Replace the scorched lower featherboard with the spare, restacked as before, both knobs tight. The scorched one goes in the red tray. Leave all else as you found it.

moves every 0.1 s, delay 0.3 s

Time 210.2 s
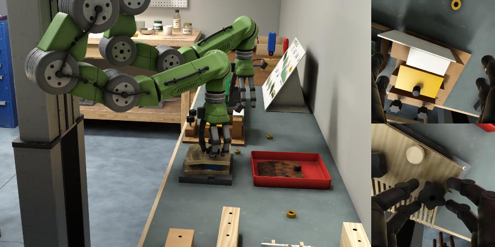C519 R521637583500600499544499410036t518474646i518526647m482526647r482474646e456582543 L552623674500600500520500402126t518574647i518426647m482426647r482574647e483583645

R499500500500500500500
Rt500505500i500494500m500495500r500505500
Rt500511500i500488500m500489500r500511500
R498498499500501500500t500504499i500494498m500494498r500506498
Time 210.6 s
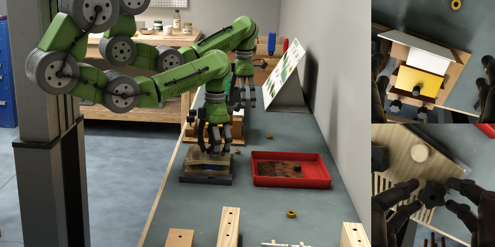C519 R521637583500600500548500413036t518474646i518526647m482526647r482474646e456583543 L552623674500600500520500402126t518574647i518426647m482426647r482574647e483583645

Rt500513496i500481493m500481493r500519493
R499499500500501500500t500503500i500497500m500501500r500503500
R499499500r500497502
R499499500500513500500t500503499i500493498m500494499r500506499
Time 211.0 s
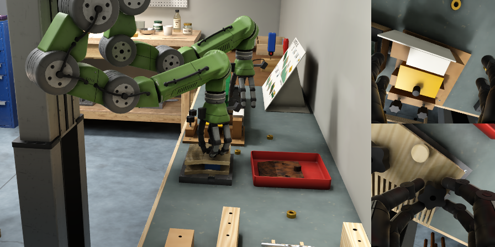C519 R521637583500600500548500412020t518482646i518518647m482519646r482482646e456583543 L552623674500600500520500402126t518574647i518426647m482426647r482574647e483583645

R499500500500534500500t500514493i500477489m500477490r500522490
R499500499500549500500t500520489i500470483m500469484r500530484
R499499499500555500500i500471484
R499499499500556500500t500519491i500472485m500473486
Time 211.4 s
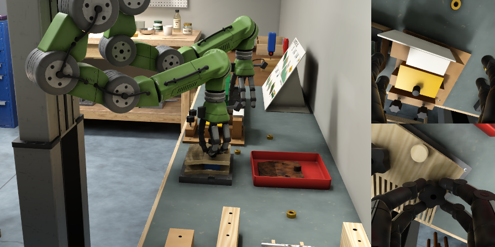C519 R521637583500600500541500409014t518485646i518515646m482517646r482484646e456583543 L552623674500600500520500402126t518574647i518426647m482426647r482574647e483583645

R499498499500556499500t500518492i500474487m500474487r500526487
R498498500500556499500i500475487m500475487
R499499500500556500500t499517492m500476488r500525487
R499499500500556500500t499515493i500477488m500478489r500523488
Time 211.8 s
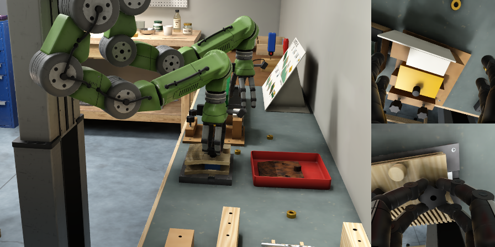C519 R521637583499600500466500406008t519487644i518512644m482512644r482488644e456587544 L552623674500600500520500402126t518574647i518426647m482426647r482574647e483583645

R498499500500557500500t499513494i500479490m500480490r500521490
R498499500500556500500t500512495i500481491m500481491r500519491
R499499500500556500500t500512495i500482492m500482492r500518492
R499499500500556500500t500511496i500483493m500483493r500517493
